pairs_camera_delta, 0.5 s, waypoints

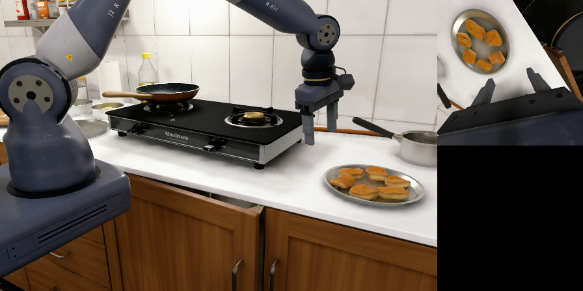R 236 -30 782, 16 89 43, -77 39 -51, 73. Base. Camera 1242, -1 -95 -33

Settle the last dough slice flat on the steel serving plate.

position x=-11 y=-8 z=-7 rotation rx=+0.7 ry=+0.2 rz=-0.8 grip=+33 | base forward=+0 left=+0 turn_left=+0.0
